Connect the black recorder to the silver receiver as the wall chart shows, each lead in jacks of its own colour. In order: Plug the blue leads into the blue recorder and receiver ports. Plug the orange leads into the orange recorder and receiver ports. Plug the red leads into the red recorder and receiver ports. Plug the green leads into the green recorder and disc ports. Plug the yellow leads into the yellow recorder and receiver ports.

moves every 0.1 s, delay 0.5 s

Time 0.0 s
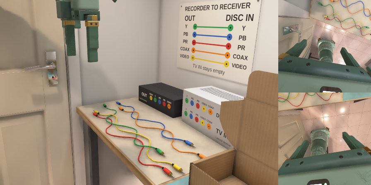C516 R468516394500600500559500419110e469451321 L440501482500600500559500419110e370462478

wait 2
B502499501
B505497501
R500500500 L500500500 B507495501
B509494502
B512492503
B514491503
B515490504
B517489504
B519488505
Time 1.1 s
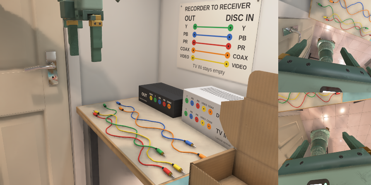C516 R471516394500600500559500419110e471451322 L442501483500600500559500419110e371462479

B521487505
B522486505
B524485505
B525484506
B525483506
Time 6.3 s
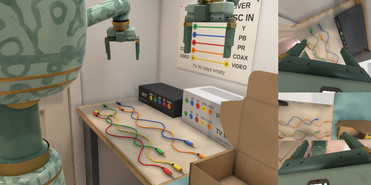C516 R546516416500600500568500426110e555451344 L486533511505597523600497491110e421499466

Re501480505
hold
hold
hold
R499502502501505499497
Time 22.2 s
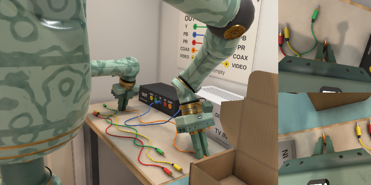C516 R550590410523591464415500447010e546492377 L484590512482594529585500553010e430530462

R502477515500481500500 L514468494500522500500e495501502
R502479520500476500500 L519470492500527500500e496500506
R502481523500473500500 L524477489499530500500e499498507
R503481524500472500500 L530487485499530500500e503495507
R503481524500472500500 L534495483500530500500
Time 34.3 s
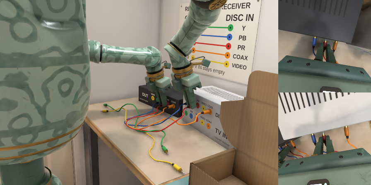C516 R550569460531594513539500408010e540477392 L530579499528594520557500418010e446515470

hold
hold
R505500502500500499500 L505500503501500499500
R500500500500500500500 L500500500500500500500
R499500499 L500500499
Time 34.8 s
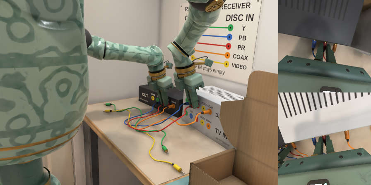C516 R552568461529595513539500408010e539478393 L531579500526595518557500418010e451511468

R500500499500500500512 L500500499500500499512
hold
R500500500
hold
L499498500
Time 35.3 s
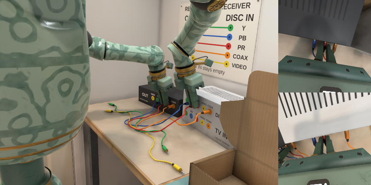C516 R552568461529595512539500408010e540477392 L531579500525595518557500418010e450512469

R497494499 L498494499
R495489497500501500500 L496489498500499500500
R491484491500506500500 L490486500500494500500e486506508
R485483485500512500503 L483486504500487500503
R479485479500519499500 L477491508500479500500
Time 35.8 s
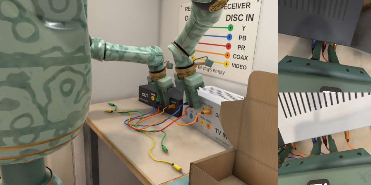C516 R552569461529595512539500408022e540477392 L531579500526595518557500418022e449513469

R475490472500525499500 L473496512501473500500
R474492469500528500500 L471499514501471500500
R474493468499529500503 L472499514501470500505
R473493468499530500500 L471499514500470500500
R472493469499530500500e501500499 L471499513500470500500
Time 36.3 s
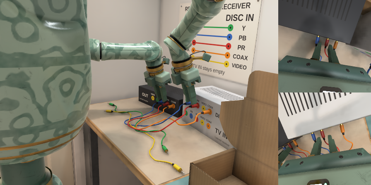C516 R548563457530595510531500405025e542472391 L527574500524595520565500424025e443516472

R471493469499529499500e502502497 L470500513501470501500
R472494469499529500504 L470501513501470501500
R476500472499529500500 L467505514501470500500
R481509477499529500500 L464509516501470500500
R490525487499529500500 L462512517501470501500
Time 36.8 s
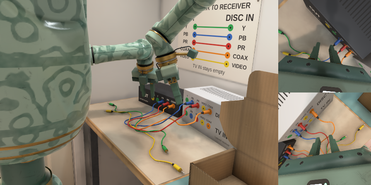C516 R534558441532595494480501402028e543466390 L512573508511595531595500468030e436522471

R499539496499529500500 L462513516500470501500e491504502
R504547500499529500500 L462513516500470501500e491503504
R505546501500527499500 L464511515501472501500e493502503
R504536501500520499500 L472508511501478501500
R503524501501513500500 L481505507501486500500
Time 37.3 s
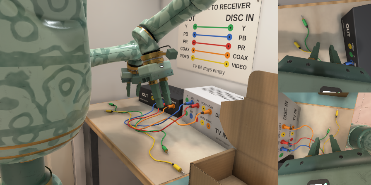C516 R521558426525594478432500426032e545470388 L494575516492594532597500524030e432525469

R501512501501507500500 L491503503500493500500
hold
L500499500
hold
hold
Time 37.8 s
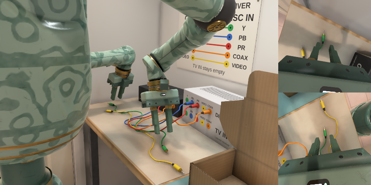C516 R522580426511594466405500468032e540489388 L476581524476594524572501569030e428527471

hold
R501505495500499500497 L498505502
R501511490500499500493 L495512503501500500496
R501516489 L494516504
R501517491 L495516504
R500513495 L497512503
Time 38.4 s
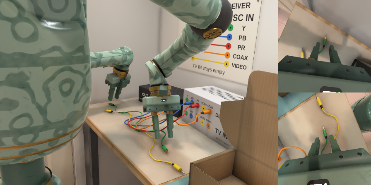C516 R522583426509594467403500474032e540492387 L473582525475594523568501573030e428527471

R500508498501499500475 L499508501500501499474
hold
R499502499500500500500 L500502499500500500500
hold
R499501499 L500501499
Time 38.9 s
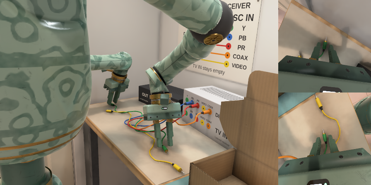C516 R523589422509594467404500473025e539495385 L471588527474594523568500573026e427526472

R499494499500499500500 L500495499
R500485500500497500500 L502489498500503500500
R501469501500490500500 L509482496500510500500
R501456500500481501500 L516479494500518500500
R502450500499474500500 L521481493500524500500e496500502
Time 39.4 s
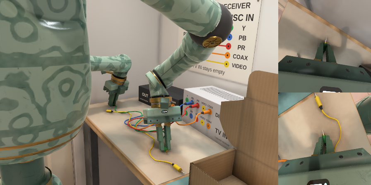C516 R523591422510594467404500473010e539496385 L471590528475594524568500573011e427526472

R502449502499471500500 L525484492499528500500
R503455510499469500500 L527485492499530500500
R506465518499469500500 L527485491500530499500
R510479532499469500500 L527485490500530499500
R514492545500469500500 L527487490500529500500
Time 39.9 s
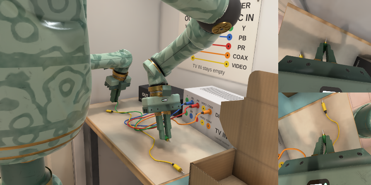C516 R523579422514594470409500458010e543487385 L475584526479594527578500562011e426527471

R515498552501469500500 L529491490500529500500
R516499554501469500500 L530495489499530500500
R515499553501469500500 L530498488499530500500e505491509
R514500553501469500500 L530499487500530500500
R514502551501470500500 L529500487500530499500
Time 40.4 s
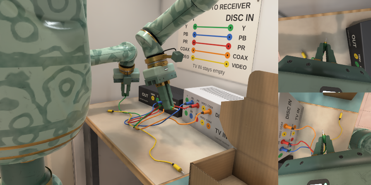C516 R526558430529594481446500416010e544468389 L489575521496594534599500512011e425527473

R513505547501472500500 L529501487499530499500
R509514533502477500500 L523508491499527500500
R506523518501484500500 L517514494500524500500
R504523508501491500500 L509516496500517499500
R501518502501495500500 L503513498500510499500
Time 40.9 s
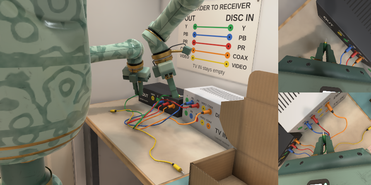C516 R535558458534594500502499400010e535469399 L505573515514594531590501457011e428523476

R499510500 L500508500500505500500
hold
hold
hold
R500499499
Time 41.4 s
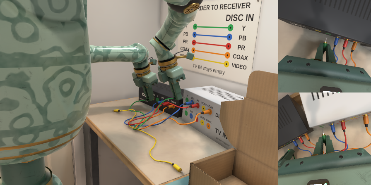C516 R540566474532594512537500407010e528479403 L516578510527594521561500421011e432519477

hold
L499499499
hold
hold
hold
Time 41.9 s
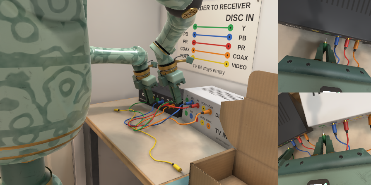C516 R539568474531594513539500408010e527481403 L517580510528594520558500418011e433519477

R503500501 L502500502
R506500502 L505500504
R507500503 L507499505
R508500503 L507499505
R508499503 L508499505
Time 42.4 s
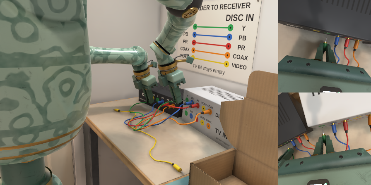C516 R539568474531594513539500408010e528481403 L516580510528594520558500418011e432519477

R509499504 L509499506
R513499505 L511500508
R514500506 L511500508
R515500506 L511500509
R516500507 L512500509
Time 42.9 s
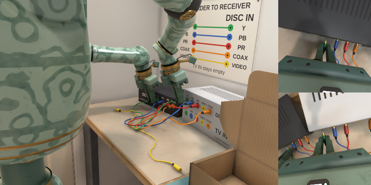C516 R542569475531594513539500408010e526482403 L519580512528594520558500418011e436517477

L510499507
hold
R511500504 L509499504
hold
R510500504
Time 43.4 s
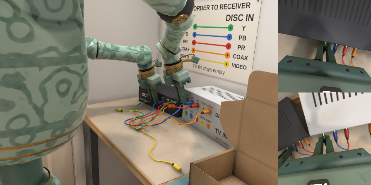C516 R544568476529595513539500408010e524485405 L522580514527595519558500418011e444512476

R505500502501499499500 L504499502501500499500
R501500501500500500500 L500499500500500500500
R500500500 L500499499
R500500500500500499512 L500499499500500499511
hold
hold
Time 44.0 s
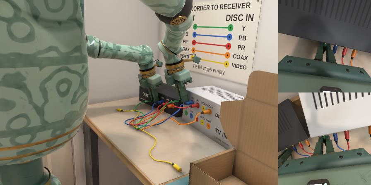C516 R545568476529595512539500408010e523485405 L522580515526595519558501418011e445511475

hold
L499499500
R498496499 L498494499
R498492498 L496488497500499500500
R496487495501501500500 L491485496500493500500
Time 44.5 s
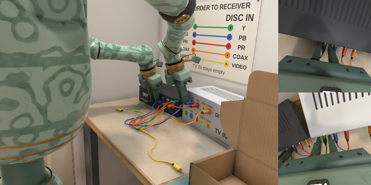C516 R546568477530595512539500408022e524484405 L522580515526595519558501418022e443513476

R494485489501504500500 L485484495500486500503
R493485478500510500500 L481488495500478500500
R492488468500515499503 L477493496500472500500e486511498
R492491461500519498500e521482483 L476495496500470500500
R491492457500521499504 L476495496501469500500
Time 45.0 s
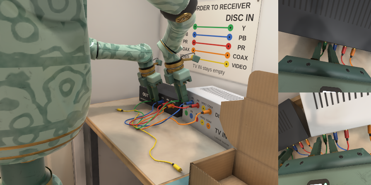C516 R545567476530595512539500408022e525483404 L521578515526595519558501419022e440514477

R491493455500522499500 L476495495501469500500
R492493454499522498500 L476494495500469500504
R491493454499523498500 L475495495500469500500
R491493454499523499503 L475495494500469501505
R491494454498522499500 L476495494500469501500
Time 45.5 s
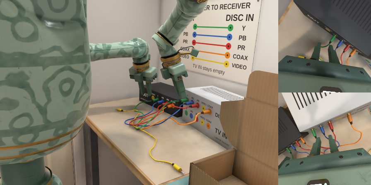C516 R541560463533594507519501402025e536472398 L510572513516595528586500450025e432520477

R491496455498522499500 L476495493500470500500
R490503458499522498500 L476495493501470501500e505508480
R491512461499521498500 L476496493501469501500e508506479
R492524464498520499500 L477498493500469500503e512506474
R493532468498519499500 L479502493500469500500e517504469
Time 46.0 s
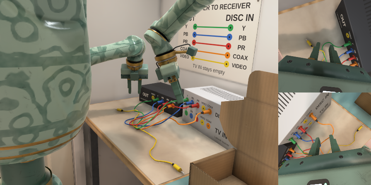C516 R536556439536593493478501402031e544465389 L497569510498594533600500506030e430527469

R493535470498519499500 L482512493500469501500e517501474
R493535470499518499500 L485522493500470501500e514498483
R493534472499517499500 L487527494500470501500e511497489
R494530475499515499500 L488526494500471501500e508496495
R496522482499511500500 L491521495500477501500e504497500
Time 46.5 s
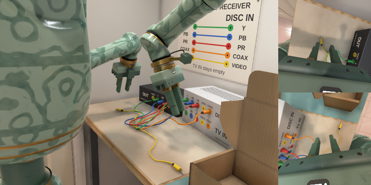C516 R531561417532592478442501418031e549468382 L484567507481594527581499559033e433531457

R497513490500507500500 L494514497501484500500
R498505496 L497507498501492500500
hold
L500500499
hold
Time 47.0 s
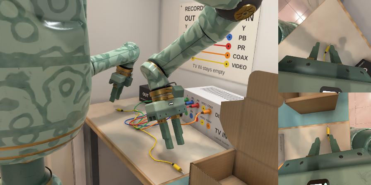C516 R528579402525591466419500442031e549484376 L475578504468594512535500594033e440531449

R500500499 L500500500
R500501498500501500500 L503498501500505500500
R501503497500502500497 L506496502500510500500
R502506496500503500500 L511494503500517499500
R502508495500504500497 L515493504499524499497
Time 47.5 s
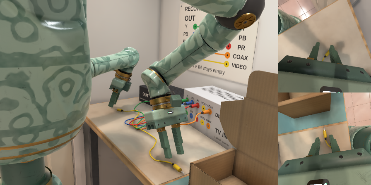C516 R527583399523591464415500447031e549487375 L474582503466594508521500598033e440530449

R502509494500504500500 L516495504499525500500
R502509495500503500500 L515499505500523500500
R502509497500502500500 L508510505500516500500e490502512
R500508498 L501520505500509499496e488502513
R500506499 L497523504e491501509
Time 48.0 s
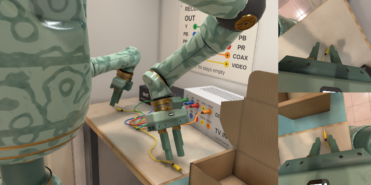C516 R528584398522591464414500449028e549488374 L477581504468594513535499594033e440530450

R500504500 L497520502e495500506
R500503499 L499513500500500500500e498500504
R500502499500500500474 L500507500500500500474
L500503500
R499502499
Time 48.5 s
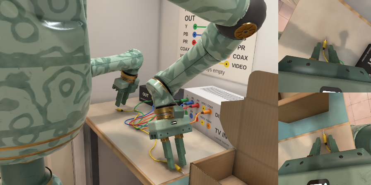C516 R529590396520591462411500454026e549491372 L483584507474594522566500575026e436531455

hold
R499501499 L499501500
R499496499 L499495500
R500489501500498501500 L500487500500503500500
R503478509500492500500 L501478500500510500500
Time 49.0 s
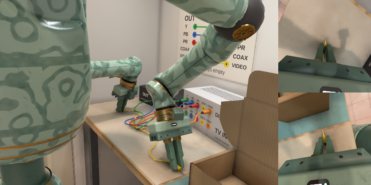C516 R529590396520591463411500454010e549492372 L482590507474594523566500575010e435530457

R507470517500485500500 L501473500500518500500
R510467525500478500500 L501473502500525500500
R512466530500474500500 L502476502500529500500e483506505
R512466532500472500500 L507480503500530500500e484502512
R512467532500472500500 L512486505500530500500
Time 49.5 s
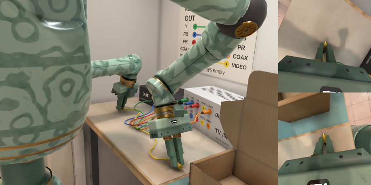C516 R529587397520591463413500451010e549490372 L482586508476594524569500572010e435531456

R512469532500472500500 L519493508500531500500
R513471533500472500500 L523498510500531500500
R514478537500472500500 L525499511500530500500
R514486541500472500500 L525499510500530499500
R515494544501472500500 L526500510499531499500
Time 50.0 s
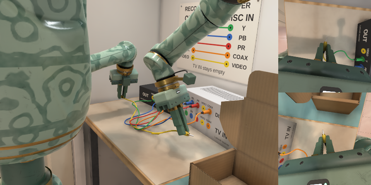C516 R535569412534591476443500418010e550474379 L485574509490594533595500530010e427534457

R515499544501472500500 L526500509499531499500
R514503542501473500500 L525499509500531499500
R512507536501476500500 L524501508500530499500
R508516524501482500500 L520508507500528499500
R504523512501488500500 L515514505500524499500
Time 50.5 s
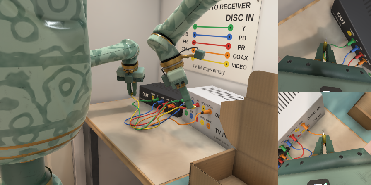C516 R543558432542591496492499400010e547462384 L498573514509594533596500473010e425529468

R502522504500493500500 L508516503500517500500
R501515500500496500500 L503513500500511500500
R500508499 L501507499
hold
L500500500500500500500
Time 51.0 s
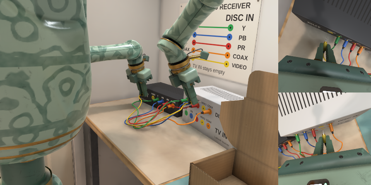C516 R549563450540591514534500406010e544466388 L510575518525594523568500426010e429522477

hold
hold
R503499501 L503500502503500496500
R506499502 L506501504505500493500
R508500502 L506501505504500494500
R508500503 L507499506502500496500
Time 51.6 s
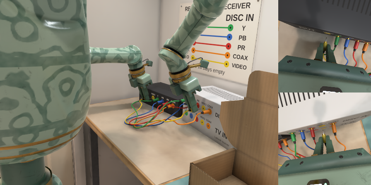C516 R550568451539591516539500408010e544471389 L512580518528594519557500418010e431520477

R509500503 L508499506
R510499504 L508499506
R512499505 L510500507501500500500
R513500505 L512500508
R515500506 L513500509
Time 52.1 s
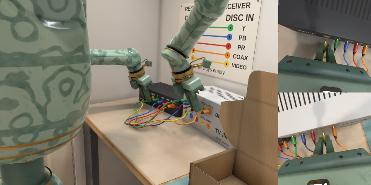C516 R552568452539591516539500408010e544471388 L514581520535591524557500418010e429521477

R516500507501501498500 L513499508
L510499504
hold
hold
hold
